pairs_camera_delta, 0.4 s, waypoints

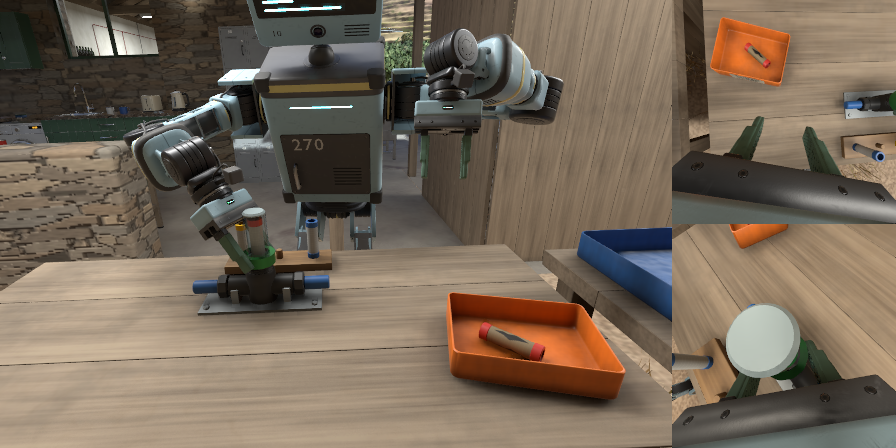R -142 60 663, 57 82 6, -41 34 -85, 58. L 192 -93 652, -6 100 -1, -97 -6 24, 55. Camera 380, -3 -93 -36

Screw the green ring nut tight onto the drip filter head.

R: position x=+1 y=+0 z=+2 rotation rx=+1.5 ry=+29.6 rz=+11.3 grip=-13 | L: position x=+0 y=+0 z=+0
